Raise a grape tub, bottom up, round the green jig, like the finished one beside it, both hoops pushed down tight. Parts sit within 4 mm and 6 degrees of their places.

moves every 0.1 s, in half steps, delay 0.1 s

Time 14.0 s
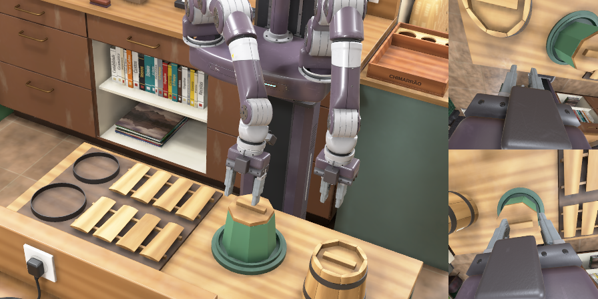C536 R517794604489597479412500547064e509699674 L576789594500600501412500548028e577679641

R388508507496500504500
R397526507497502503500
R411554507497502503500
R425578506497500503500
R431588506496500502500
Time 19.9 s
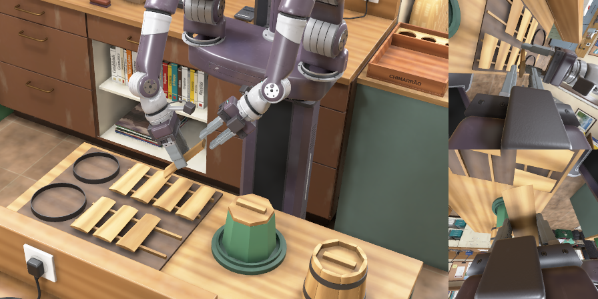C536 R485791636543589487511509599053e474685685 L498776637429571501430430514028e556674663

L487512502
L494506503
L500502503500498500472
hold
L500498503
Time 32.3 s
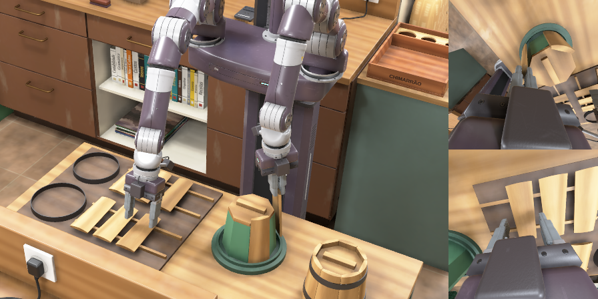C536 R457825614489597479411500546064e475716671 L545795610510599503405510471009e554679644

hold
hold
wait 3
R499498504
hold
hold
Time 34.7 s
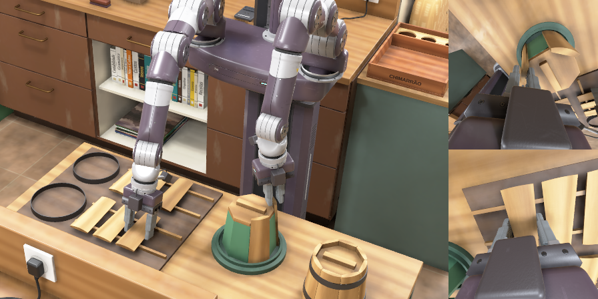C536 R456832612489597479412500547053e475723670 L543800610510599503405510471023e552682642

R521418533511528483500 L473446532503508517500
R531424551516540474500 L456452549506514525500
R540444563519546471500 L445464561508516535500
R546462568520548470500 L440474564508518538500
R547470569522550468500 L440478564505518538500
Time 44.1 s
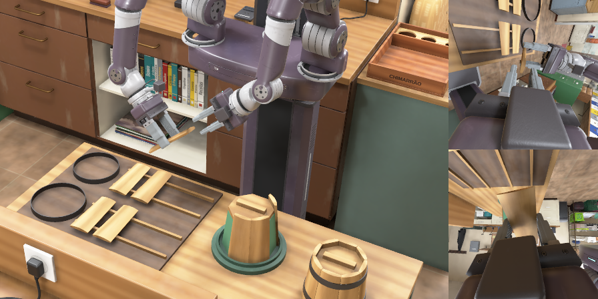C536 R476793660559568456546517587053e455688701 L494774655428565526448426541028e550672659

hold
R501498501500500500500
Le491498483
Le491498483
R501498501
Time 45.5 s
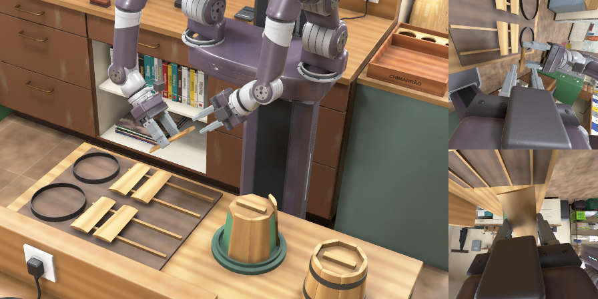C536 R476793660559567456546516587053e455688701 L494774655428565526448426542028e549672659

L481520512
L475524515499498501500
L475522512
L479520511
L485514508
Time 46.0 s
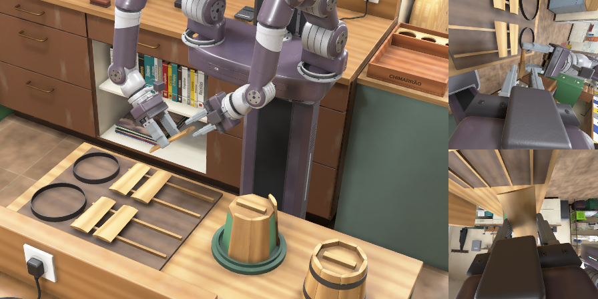C536 R476793660559568456546516587053e455688701 L489779657428565525448426542028e544676658

L493506504
L500500503500500500472
hold
hold
hold
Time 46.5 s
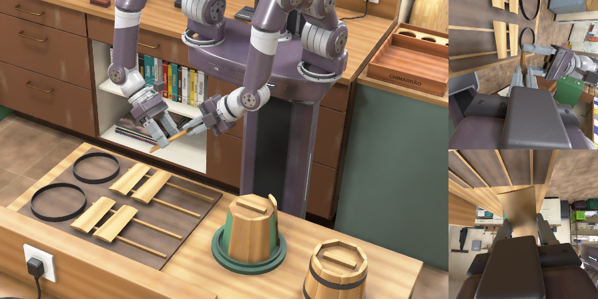C536 R476793660559568456546516587053e455688701 L486782658428565525447426542009e542678658

R501500501500500500511
hold
hold
hold
R500496503
R489486509500498503500 L501500501497498494500
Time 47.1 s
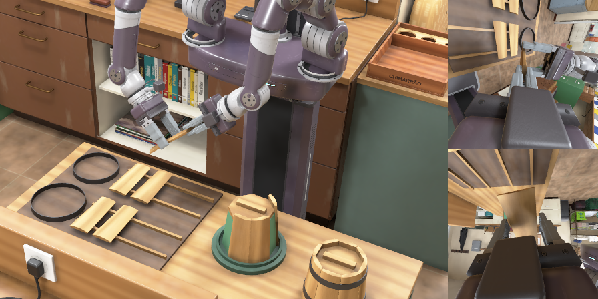C536 R476793660559568456546516587064e455688701 L486782658428565525447426542009e542678658

R476482511499492507500 L504500498493500487500
R469496495496478518500 L518504490488506481500
R465516476495466528500 L532510478484516474500
R466532460495458537500 L551516460482528469500
R466538454495456540500 L566520447482538472500
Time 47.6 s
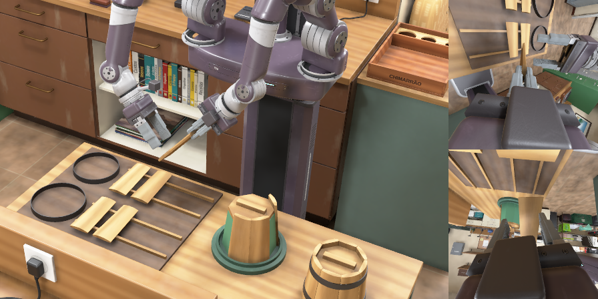C536 R467795657554577467521526594064e455688699 L493784653445580523440443556009e543674659

R468538453493456540500 L573522443482542472500
R466536454493456540500 L578520444482542472500
R465536456494456541500 L576518445481544474500
R463536454493456543500 L576520448481546474500
R462536453491456541500 L575518450481548474500
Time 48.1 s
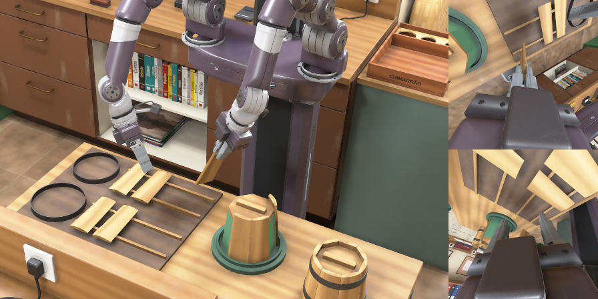C536 R457806644533592481470530591064e459695688 L512789638476594525459466585009e546675652

R462536453493456540500 L574516451482552478500
R462536453493454540500 L572514458481558482500
R463534452494454541500 L570510464481562488500
R465532453494456541500 L563508477484566493500
R465532453493458540500 L558506486487568496500
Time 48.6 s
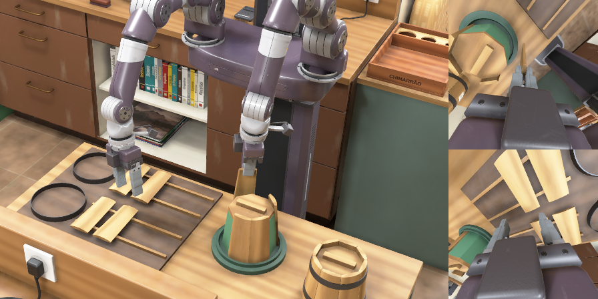C536 R447815631508598484430517569064e462703681 L528793627498599517501483599009e548677650

R469532460492464534500 L545504485490560496500
R475530468494470527500 L531504479493550499500
R484530482495482517500 L516506477497536500500
R493526493497492509500 L508506477499522499500
R497514500 L502502486499510499500
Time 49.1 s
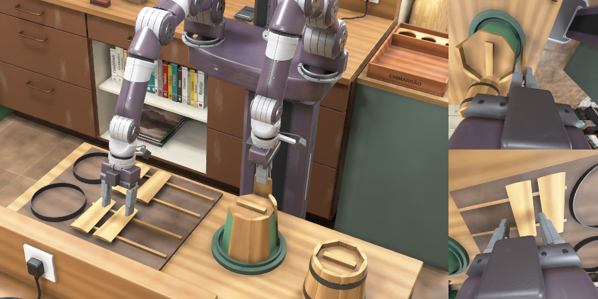C536 R441824622490597479412501547064e465713676 L537795621505599510544489589009e551677648

hold
hold
R502498504
hold
hold
hold
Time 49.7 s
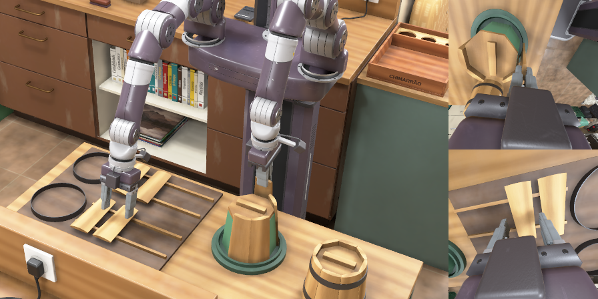C536 R441825622489597479412501547064e465715676 L537795620505599509546489588009e551678647

R500512497500498503500 L499512499499500501500
R500526494 L497526497
R498534493 L498532496499500501500
R497532492 L499528499
R497526494 L500522500
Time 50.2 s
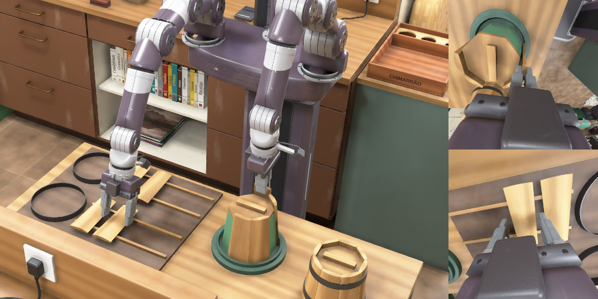C536 R440832620488597479411499546064e465722674 L536801619505600509547490588009e549682644

R499518499 L500516503
R500510500 L502508504
R501502501500500500460 L502504504500500500510
R501498501500500500460 L502504504501500501509
R500498500500500500460
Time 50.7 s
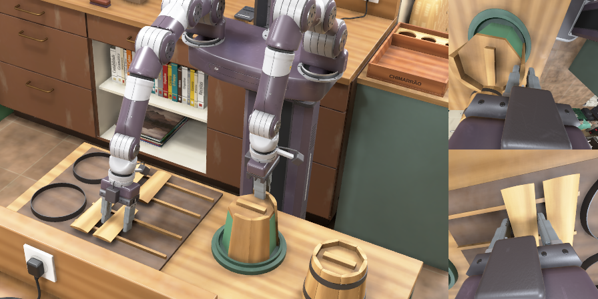C536 R440835620488597479411499546053e464726674 L536804619505600509546490588019e548684643

R500498500500500500490
R501496501500500500490 L501496501
R501482501500500500490 L501480501
R503466503499502499500 L497462503499498501510
R507442507500512492500 L482450508500484508500
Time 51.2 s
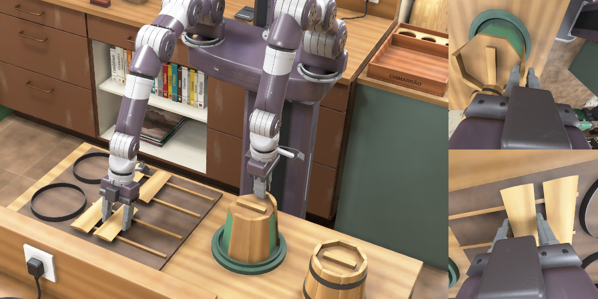C536 R440833619488597479411500546053e465724674 L536801619504600509546490588021e549683643

R514428511500522483500 L464450512502466516500
R523432513502534474500 L448462514505454521500
R532446516502542469500 L438476516506446522500
R534462516502544466500 L434484515509444525500
R536474517502546463500 L434486515511444527500
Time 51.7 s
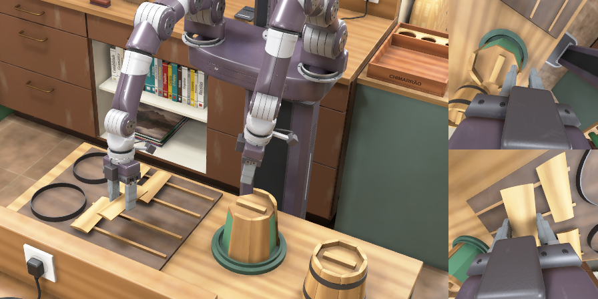C536 R446817623504598480433517572053e464709678 L522791622482598510507492599028e550676649

R537482516502546463500 L435486513513444526500
R537482516502546466500 L437488515516446526500
R539482517502546466500 L435488516521446528500
R539482517500546465500 L435488516523448528500
R537484516500544465500 L437488515525450526500
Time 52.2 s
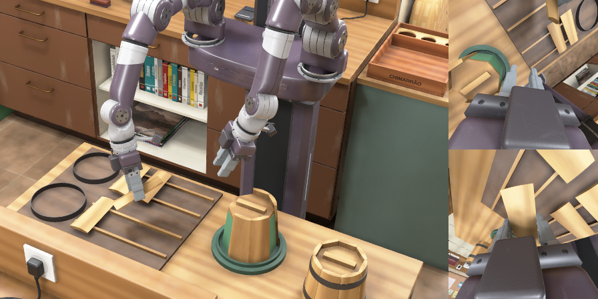C536 R455812626523594476472530591053e462705680 L507789626458590509466475591028e549676651

R536484515502544466500 L438490513528450526500e484516493
R533482515500542467500 L438494513529452527500e483520489
R532484513501540470500 L441496513529456527500e481526491
R526486511501534476500 L451496511528464523500e484524493
R520488508501526479500 L459498511523470519500e484522493
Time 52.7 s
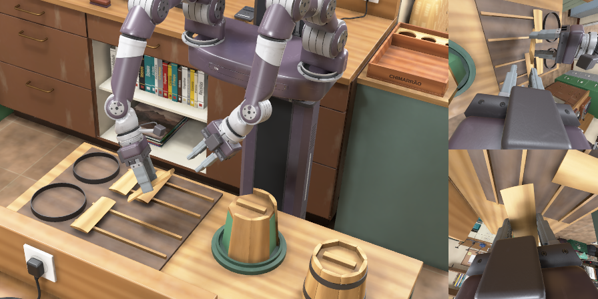C536 R464808630539585463522530593053e461701685 L489788629434575508441443557028e544681650

R516490507500518486500 L471498508516478515500e486516495
R511494505500512492500 L482500505510486510500
R506496503500506494500 L493498504506494505500
L500498503
R501498501
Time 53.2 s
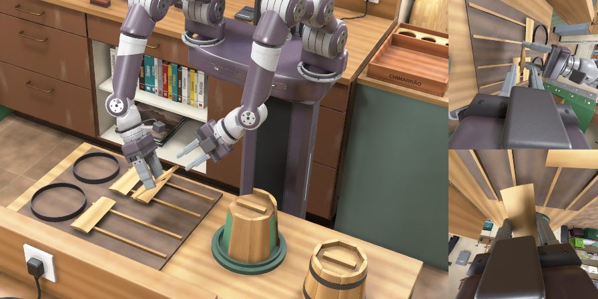C536 R466807631542581459534528590053e460700686 L485787630428569506440433544028e543684649

hold
hold
hold
L492508503499498499500
L482518505
L476522505
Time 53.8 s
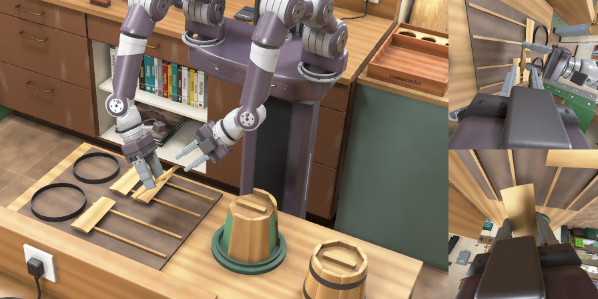C536 R467807631542581459534528590053e460700686 L483790630429570505439434544028e541685649

L476522505500498500500
L480518503
L486512503
L494506503
L500502503500500500472
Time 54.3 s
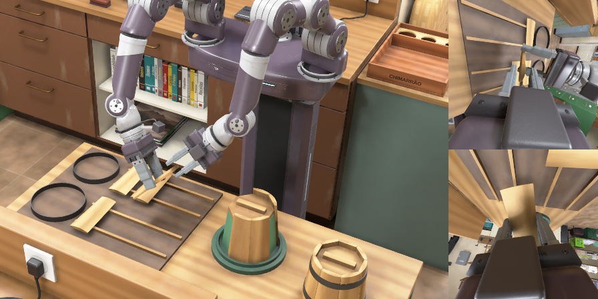C536 R467807631542581459534528590053e460700686 L478794631429570505438434543028e537689649

hold
hold
hold
R501498501500500500511
hold
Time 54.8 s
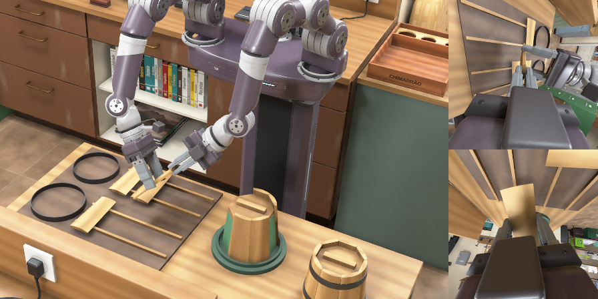C536 R467807631542581459534528590056e460700686 L478794631429570505438434543009e536690649

hold
hold
R499496504
R492484514500496503500 L501498501497498494500
R487474526500488506500 L503498500495496487500
R488486536502470513500 L514498494497492480500
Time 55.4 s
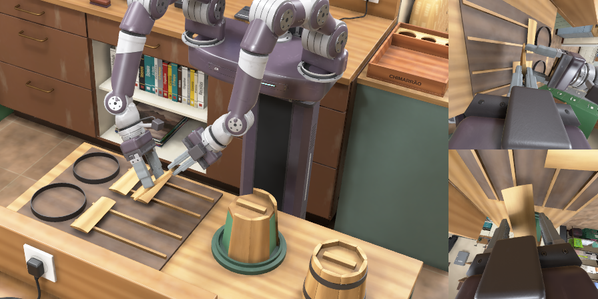C536 R465804633542582461529528591064e460697688 L478794630432573503435438544009e536688650

R493508540505454518500 L528498482499488472500
R497524541506444522500 L547496465505484466500
R497530541506440525500 L566494450510482463500
R497532541506438525500 L576492443514480461500
R495528540506438525500 L578492441514478461500
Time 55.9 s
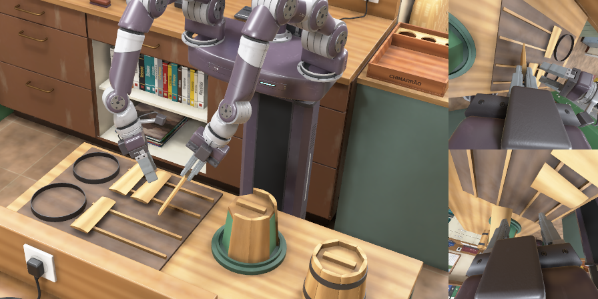C536 R463810644538591486476525594064e460699685 L491793620457590500414459530009e539682649

R496528543506440525500 L576492440513472463500
R493528543506440525500 L570494440510466463500
R493528543506440525500 L558498445509458467500
R493528540506440525500 L544504451505450474500
R494528533505448521500 L534506461502452483500
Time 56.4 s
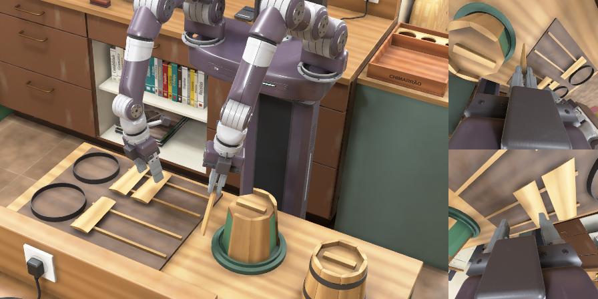C536 R461818654518598507425509566064e465701682 L506793605485599500401485495009e542684645

R494528527503458517500 L533506474500460489500
R496528518503472511500 L529506486500470494500
R499524513502486507500 L525506496500480497500
R500514506502494504500 L517502500
hold
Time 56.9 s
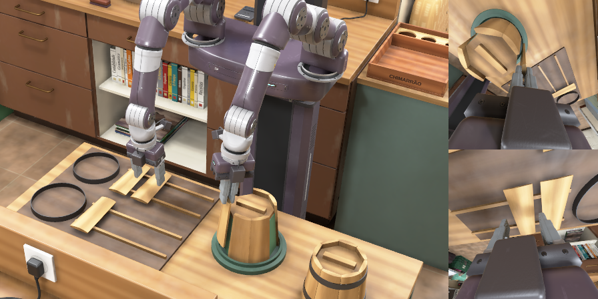C536 R460825658506599512411500546064e468705680 L513795601490599497405490471009e543686643

L500498503500500500500
hold
L500498503
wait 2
R503514503 L503512500501500499500
R506528505 L507528498
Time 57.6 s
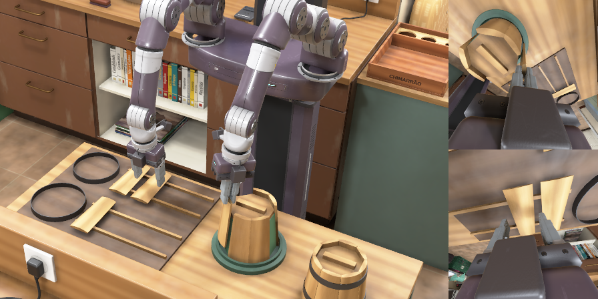C536 R460825658506599512411500547064e468706679 L513795601490600498405490471009e543687642

R506534505 L506532500
R503534506497500500500 L504528501
R503528506 L503522503
R502520504 L500516503
R502510504 L501508501
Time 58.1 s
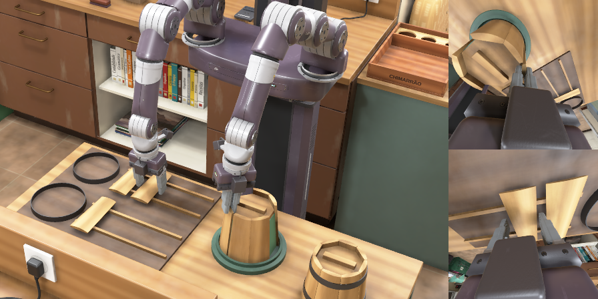C536 R461833659506599512411500546064e467712678 L514802600491600498405491471009e542691640

R500502503500500500460 L501510501500500500510
R500500500500500500460 L501510501500498500509
R501498499500500500460 L500504500
R501498501500500500490 L500496503500500500500
R500496503500500500490 L500494503
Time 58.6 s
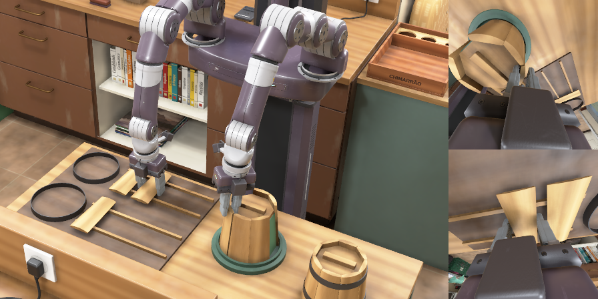C536 R461835660506599512411500546053e467713678 L514804600491600498405491470018e542692639

R503478503501502499490 L501482501
R506456503501506496500 L502468504500502500510
R517428502504518490500 L502450518500506506500
R528412502507532481500 L501440537502512516500
R540420502508544474500 L502446557505518524500
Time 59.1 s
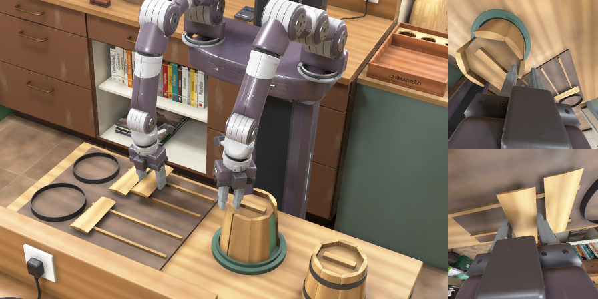C536 R463824660512598513417504555053e467702681 L514796603488599498404488473028e545683643

R550438500509550470500 L501456572505524530500
R554454498510552469500 L501464578502528532500
R554462496509552470500 L501468578501528534500
R554466496509552470500 L501470578501526537500
R552466497508550469500 L502470579500526535500
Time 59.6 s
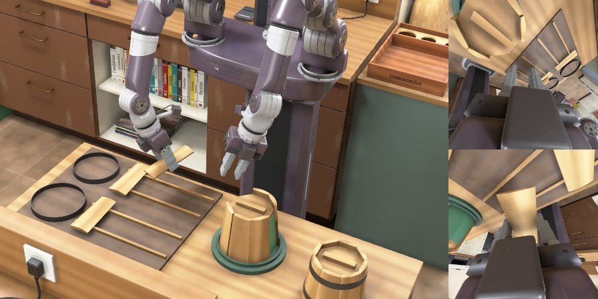C536 R475810659539592509448514585053e466696684 L514786620465593505407465492028e552673650

R552466497509552467500 L502472579498526537500
R552464494510552469500 L501474578495524537500
R552464494509552470500 L501476575494522536500
R548466493508550471500 L503480569494520533500
R541470495506544473500 L505486559495516528500
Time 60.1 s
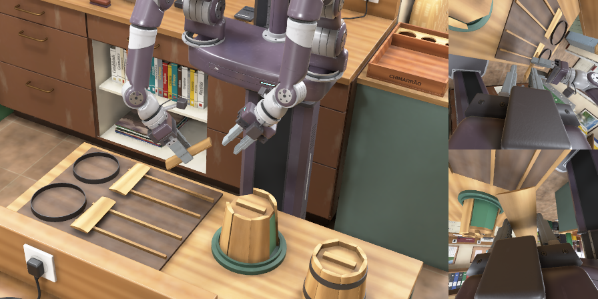C536 R488801657563577491497514599053e465693688 L515779640439578513423437513028e560669654

R532474495505536477500 L503490547496512524500
R523482497504526484500 L501492534498510517500
R516488498504518490500 L501494523499506510500
R508494500
R503496503500502497500 L500498506
